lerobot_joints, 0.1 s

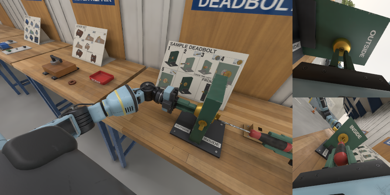R joints 57 16 4 75 -75 98 -129, 550 -189 137, 0 100 1, 51 -1 86, 29. L joints 72 33 -49 79 -40 59 7, 557 63 141, -2 -100 0, 0 0 100, 15. Torso joints 432. Base. Camera 172 46 491, 65 39 -65, 52 -86 0
{"right_j1.pos": 57.1, "right_j2.pos": 16.2, "right_j3.pos": 4.4, "right_j4.pos": 75.4, "right_j5.pos": -74.7, "right_j6.pos": 98.1, "right_j7.pos": -129.0, "right_grip.pos": 26, "left_j1.pos": 72.1, "left_j2.pos": 32.5, "left_j3.pos": -49.4, "left_j4.pos": 79.2, "left_j5.pos": -40.0, "left_j6.pos": 59.4, "left_j7.pos": 7.0, "left_grip.pos": 14, "t1.pos": 432.1, "forward.pos": 0.0, "left.pos": 0.0, "turn_left.pos": 0.0}

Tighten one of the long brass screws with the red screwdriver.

{"right_j1.pos": 56.9, "right_j2.pos": 15.8, "right_j3.pos": 4.2, "right_j4.pos": 75.8, "right_j5.pos": -74.8, "right_j6.pos": 97.7, "right_j7.pos": -128.9, "right_grip.pos": 0, "left_j1.pos": 72.3, "left_j2.pos": 31.8, "left_j3.pos": -49.8, "left_j4.pos": 79.2, "left_j5.pos": -40.3, "left_j6.pos": 58.9, "left_j7.pos": 7.1, "left_grip.pos": 14, "t1.pos": 432.1, "forward.pos": 0.0, "left.pos": 0.0, "turn_left.pos": 0.0}
